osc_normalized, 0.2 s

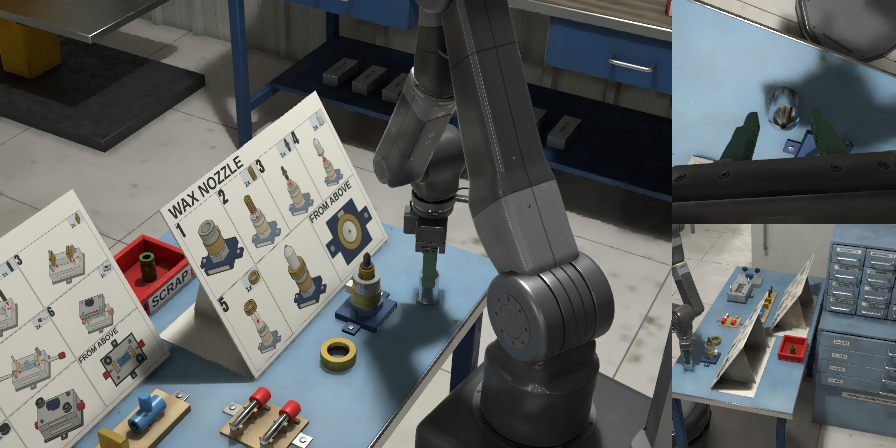R 369 -189 64, 0 0 -100, -54 84 0, 53. Base. Camera -357 892 1083, 53 -62 -58, -76 -65 -1

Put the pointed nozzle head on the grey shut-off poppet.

[-0.002, -0.005, -0.135, 0.000, 0.000, 0.000, 0.04, 0.000, 0.000, 0.000]
